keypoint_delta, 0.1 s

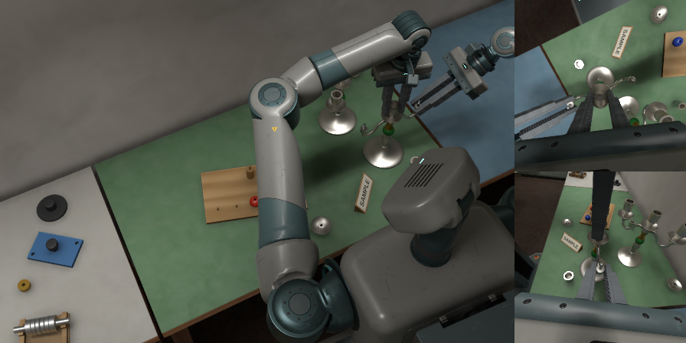R 360 1236 1010, -74 64 -21, -27 0 96, 17. L 286 1197 974, 0 100 0, -98 0 -19, 29. Base. Camera 1388, -4 83 55, 100 5 0

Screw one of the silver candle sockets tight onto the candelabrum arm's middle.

R500500500496500516505500484 L499500500529500506473500495 B500500500
